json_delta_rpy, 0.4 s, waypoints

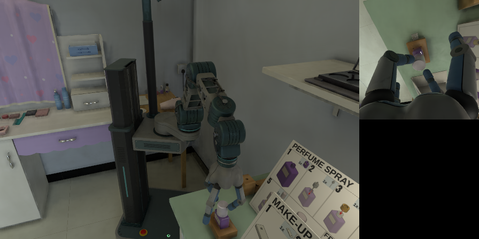R 349 -508 125, 0 0 -100, 85 -52 0, 37, tips 0 -28 156, 98 0 155, 0 28 156, -97 0 156. Base. Camera 306 -1122 731, -14 88 -45, 99 16 -1

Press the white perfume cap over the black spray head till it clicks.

{"arm": {"position": {"x": -9.9, "y": 33.0, "z": 68.0}, "rotation": {"roll": -13.2, "pitch": -4.7, "yaw": 1.0}, "grip": 0.34, "thumb": {"thumb_x": 0.0, "thumb_y": -8.5, "thumb_z": 1.0}, "index": {"index_x": 22.3, "index_y": 0.0, "index_z": -13.9}, "middle": {"middle_x": 0.0, "middle_y": 8.9, "middle_z": 1.0}, "ring": {"ring_x": -22.6, "ring_y": 0.0, "ring_z": -14.3}}}
